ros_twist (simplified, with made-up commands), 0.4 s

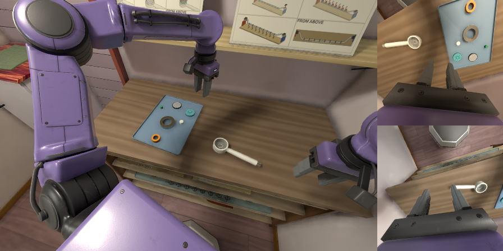R 412 -149 233, 4 6 -100, -23 97 5, 52. L 534 255 259, 0 0 -100, 25 97 0, 33. Base. Head 33 51. Camera 114 42 623, 53 34 -78, 55 -84 0

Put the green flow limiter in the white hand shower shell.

right_twist: {linear: {x: 0.062, y: 0.056, z: -0.092}, angular: {x: 0.14, y: -0.15, z: 0.65}}
right_gripper: {position: 0.052}
left_twist: {linear: {x: -0.008, y: 0.168, z: -0.172}, angular: {x: -0.01, y: 0.00, z: -0.69}}
left_gripper: {position: 0.033}
cmd_vel: {linear: {x: 0.000, y: 0.000}, angular: {z: 0.000}}
head: {pan: 0.00, tilt: 0.00}
